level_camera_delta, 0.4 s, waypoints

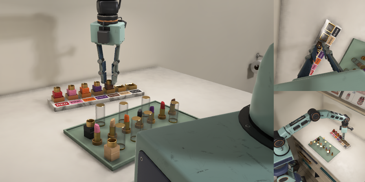R -84 261 859, 2 100 8, 97 0 -24, 25. Camera 328, 1 34 94, 100 -4 0

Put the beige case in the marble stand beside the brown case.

R500493497500500500510
